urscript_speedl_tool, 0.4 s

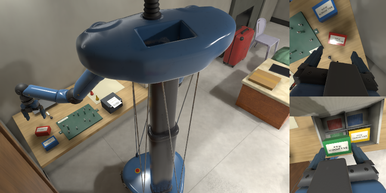R -15 1049 1346, -8 99 8, 75 0 66, 85. L -751 1028 885, 1 99 -12, -99 0 -11, 94. Base. Camera 2049, -3 70 71, 100 4 0

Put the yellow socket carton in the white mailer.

speedl(in_tool([0.000, 0.003, 0.105, -0.01, -0.02, 0.00]), a=5) # right
rq_move(30) # right
speedl(in_tool([0.000, 0.000, 0.000, 0.00, 0.00, 0.00]), a=5) # left
rq_move(1) # left
set_base([0.000, 0.000, 0.000])
